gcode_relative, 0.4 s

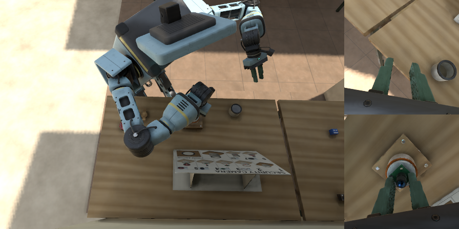R 396 -91 102, 0 1 -100, 98 19 0, 23. L 508 264 155, 66 -16 -73, -23 -97 0, 28. Base. Camera 584 -484 1016, -27 31 -91, 72 69 2

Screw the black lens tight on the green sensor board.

T1 G91 G1 X-0.1 Y-0.4 Z0.0 A-0.1 B-0.5 C46.1 S22.6
